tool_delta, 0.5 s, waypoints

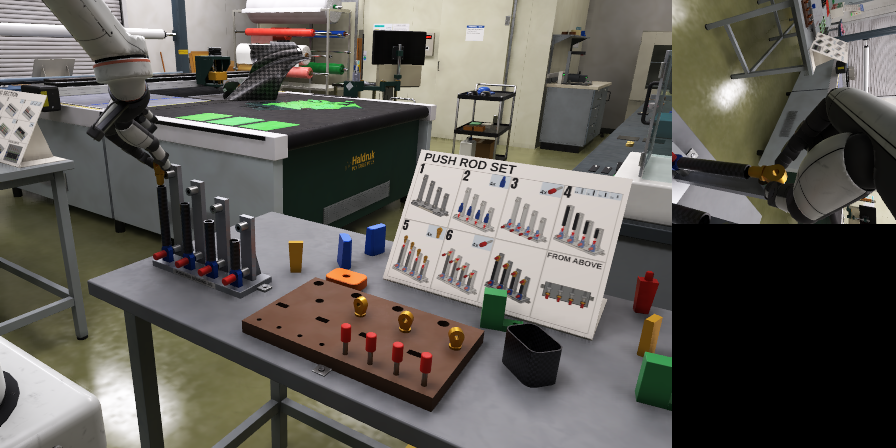R -373 246 1067, 36 77 53, -83 1 56, 9, tips 21 44 177, 22 84 178, 10 64 89, -15 61 79, -31 60 72. Base. Camera 462, 1 33 94, 100 -2 0

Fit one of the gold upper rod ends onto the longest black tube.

R508501511500501500491t501513496i502487496m500500500r500500500l501500500 B500500500
